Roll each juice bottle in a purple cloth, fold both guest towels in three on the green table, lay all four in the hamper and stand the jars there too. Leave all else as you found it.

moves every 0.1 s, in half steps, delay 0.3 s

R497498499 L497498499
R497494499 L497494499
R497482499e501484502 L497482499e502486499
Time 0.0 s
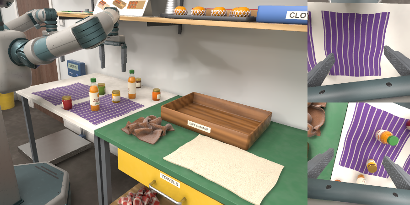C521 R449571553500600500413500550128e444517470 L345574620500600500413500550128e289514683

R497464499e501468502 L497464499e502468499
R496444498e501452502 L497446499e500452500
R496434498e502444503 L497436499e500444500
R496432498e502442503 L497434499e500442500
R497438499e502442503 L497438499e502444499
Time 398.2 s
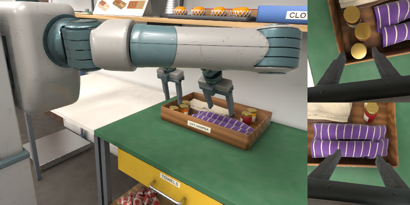C521 R577597487536586536571500430090e569516382 L529603528518596520574500433068e439529550

R490486492503498498508 L483482490508504490512
R484474487507496496515 L470466481515510480524
R478464481509496492500 L459452472522516473500
R475460478510496490508 L456446467524518471512e467470530
R475460478512496489500 L455444465526516470500e471470525
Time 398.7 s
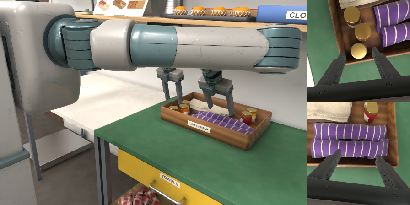C521 R577596487536586536571500430098e569516382 L529603528519596521574500433077e439529550

R475460478512496489507 L456444467526516470512e472468524
R477462480512494489500 L455446465526516470500e478474517
R475462478509494489508 L455444465526518470512e480478516
R475460478509494489500 L455444465526518470500
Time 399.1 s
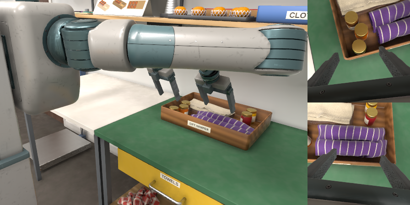C521 R574591484539582542573501431113e568516375 L522595523536588531568498426104e433524556

R475462481510496490500 L456444467524516471500
R483472485 L467460476517510479500
R489484491505498497500 L481476486509506489500
hold
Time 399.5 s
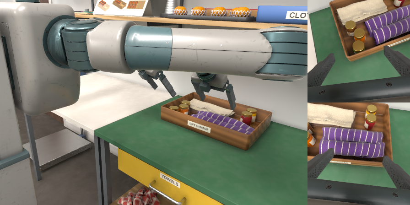C521 R571585480542577548575500434128e566516368 L516586518553575539560499420128e429520558

hold
hold
hold
hold
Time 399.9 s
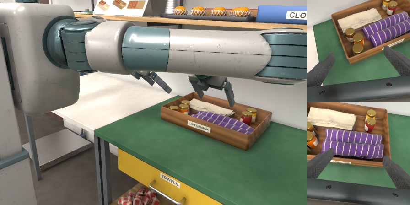C521 R569582478543574551576501435128e565517365 L512581515562567541556500417128e428519559

hold
hold
hold
hold
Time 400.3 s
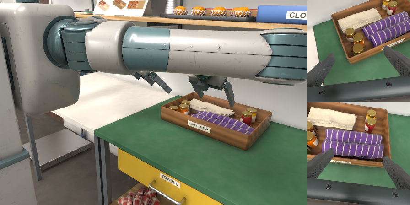C521 R569582478543574551576501435128e565517364 L512581515562567541556500417128e428519559

hold
hold
hold
hold
